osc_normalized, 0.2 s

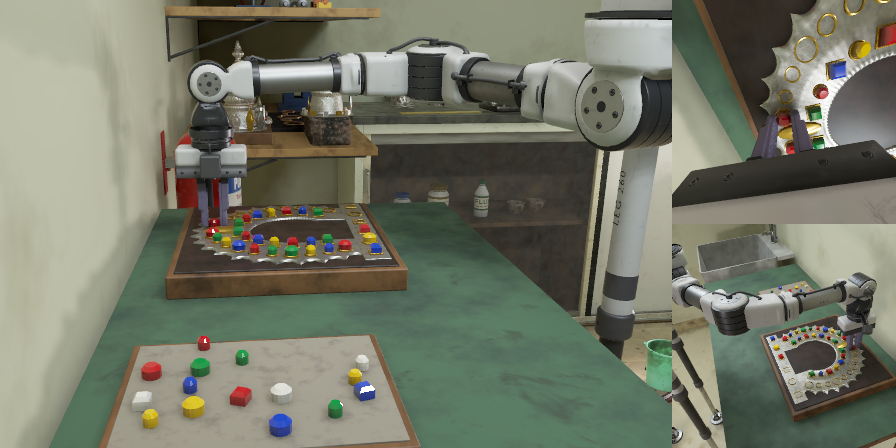R 744 -360 56, 0 -1 -100, -100 7 0, 19. Base. Camera 743 754 364, -17 -94 -28, -98 18 1

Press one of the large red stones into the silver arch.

[0.000, 0.000, 0.044, 0.000, 0.000, 0.000, 1.00, 0.000, 0.000, 0.000]
